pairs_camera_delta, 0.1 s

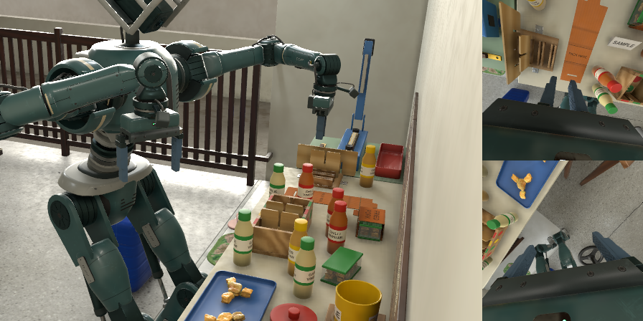R -188 20 1201, -6 94 34, -80 16 -58, 110. L 238 -80 1748, -5 94 34, -28 32 -91, 24. Base. Camera 703, 5 -94 -35

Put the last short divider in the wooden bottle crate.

R: position x=+0 y=+0 z=+0 | L: position x=+20 y=-17 z=+51 rotation rx=+0.3 ry=+0.0 rz=+0.0
